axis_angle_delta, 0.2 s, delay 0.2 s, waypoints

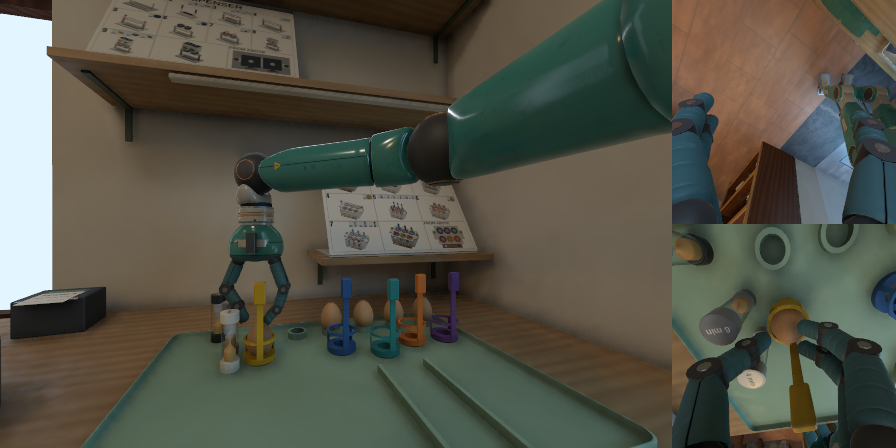R 588 -309 82, -5 3 -100, -67 -75 1, 25, tips 0 -21 146, 12 21 147, -12 21 147. L 246 470 242, 0 0 -100, 0 -100 0, 126, tips 0 75 145, 12 -74 147, -12 -74 147. Base. Head -46 0. Camera 167 -65 230, 70 -72 0, -72 -70 0

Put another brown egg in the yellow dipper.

right position: -0.5 -0.2 0.7; gripper: 4.1; thumb: 0.0 -0.9 0.0; index: 0.0 0.8 0.0; middle: 0.0 0.8 0.0
left position: 0.0 0.0 0.0; rotation: 0.23 0.97 0.04 0.2
base: 0.0 0.1 0.0
